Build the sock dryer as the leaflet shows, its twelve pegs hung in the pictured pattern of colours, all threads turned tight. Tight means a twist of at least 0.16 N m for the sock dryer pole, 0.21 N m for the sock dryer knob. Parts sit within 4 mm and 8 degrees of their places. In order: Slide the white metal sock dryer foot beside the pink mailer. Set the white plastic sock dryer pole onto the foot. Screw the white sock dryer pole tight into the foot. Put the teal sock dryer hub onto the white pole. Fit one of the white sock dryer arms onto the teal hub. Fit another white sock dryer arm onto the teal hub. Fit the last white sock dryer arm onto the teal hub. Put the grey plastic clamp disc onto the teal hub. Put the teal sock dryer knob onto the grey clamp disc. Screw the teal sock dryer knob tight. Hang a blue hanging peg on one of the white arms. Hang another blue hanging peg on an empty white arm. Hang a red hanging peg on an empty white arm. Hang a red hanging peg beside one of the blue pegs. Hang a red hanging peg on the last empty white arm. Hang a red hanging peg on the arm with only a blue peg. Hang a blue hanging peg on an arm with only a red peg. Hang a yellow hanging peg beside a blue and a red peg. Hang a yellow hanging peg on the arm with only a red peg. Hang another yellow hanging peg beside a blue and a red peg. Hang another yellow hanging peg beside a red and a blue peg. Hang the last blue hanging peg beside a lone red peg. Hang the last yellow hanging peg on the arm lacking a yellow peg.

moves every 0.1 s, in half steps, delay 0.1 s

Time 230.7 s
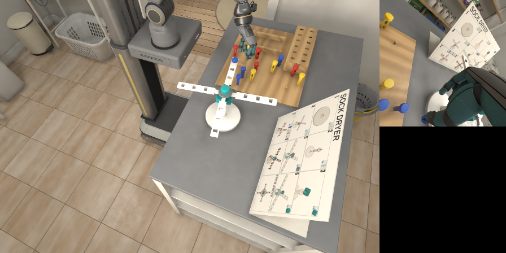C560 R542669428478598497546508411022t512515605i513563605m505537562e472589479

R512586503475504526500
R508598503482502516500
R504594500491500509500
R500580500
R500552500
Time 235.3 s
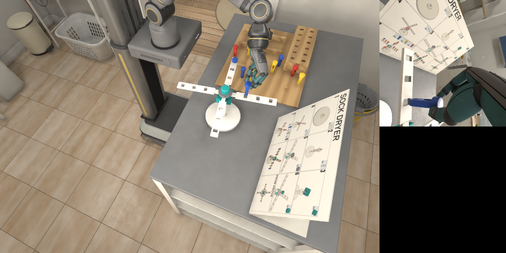C560 R539656380460591484537500407010t512523604i513553605m506538553e488600462

R500506502498502502500
R502514502
R502526502498504504500
R500534500
R500546500t502508499
R500554498
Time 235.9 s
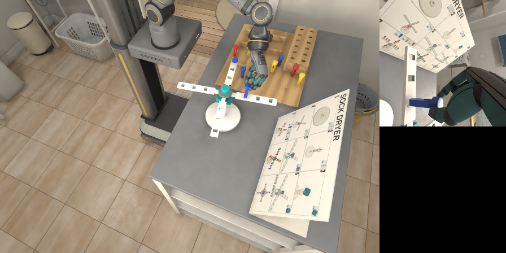C560 R539659380459590484535500407010t512523604i513553605m506538553e489600462

R500558498
R500558498t501506498i501494498
R500540500t500502499i500498499
Rt500499500i500501500
Rt500499500i500502500
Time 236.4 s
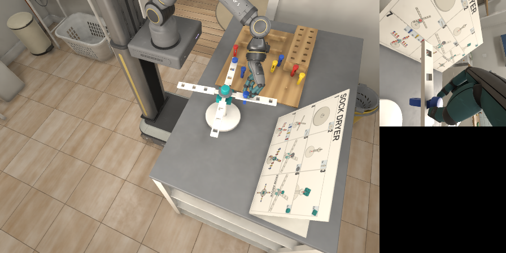C560 R539670380459590484535500406010t513522604i513553605m506538553e492603461

Rt500498500i500502500
Rt500498500i500502500
Rt500495500i500506500m500500501
Rt500494500i500508500m500499505
Rm500498506
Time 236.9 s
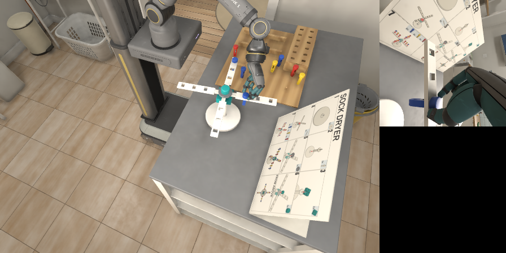C560 R539671380459590484535500406015t513519605i513557605m506538553e492603461

Rm500499506
Rt500499500m500500505
hold
hold
Rm500500501
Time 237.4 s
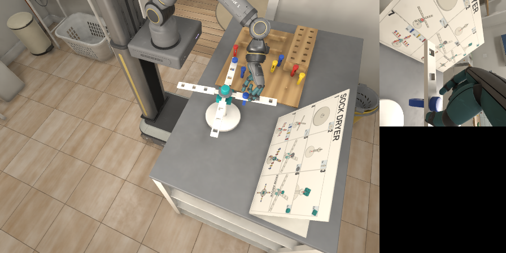C560 R539671380459590484535500406023t513515605i513563605m506536562e492603461

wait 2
R500476500
R500450500
R500430500
R498432500
R498452498
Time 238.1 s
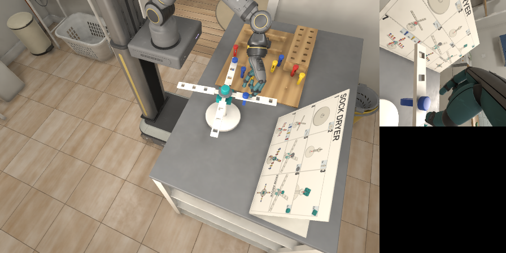C560 R539664380459590484535499406023t513515605i513564605m506536562e491601462

R498474498
hold
hold
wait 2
Rt500498500i500504501m499500504
Rt500490501i501512502m499503518
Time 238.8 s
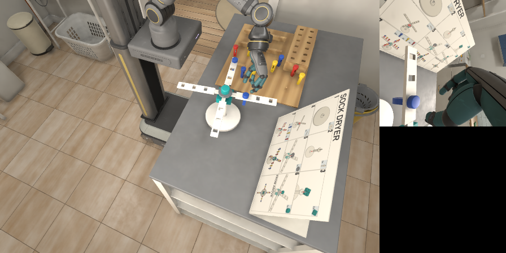C560 R539659380459590484535500406023t513515605i513564605m506536562e489600462

Rt500481500i503517501m498521536
Rt500478499i505520498m498541537
Rt500483498i504514498m499549525
Ri502509498m500531509
Ri501503499m500518500
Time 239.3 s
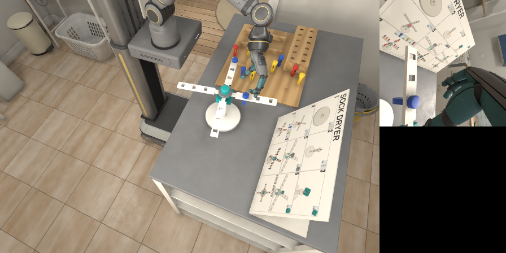C560 R539659380459590484535500406073t512493604i517586605m503571605e489600462

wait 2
Rm500502500
hold
R500498500
R501488514500500498500
R501476534503500494500t500506501i500496501m500498500
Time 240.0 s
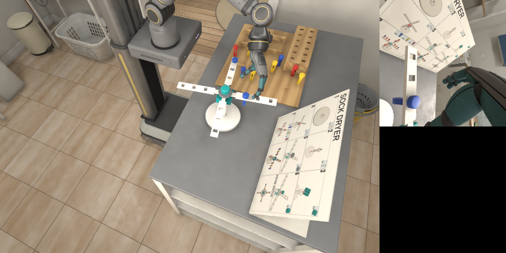C560 R539659380459590484535500406081t512489603i518589604m503589605e489600462

R502474568503500490500t500512501i500489501m500492500
R501482600505502486500t500516501i500485501m500487500
R500498627506502482500t500513500i500487500m500487500
R501512637508502483500t500512500i500488500m500488500
R501524639508502483500t500512500i500488500m500488500
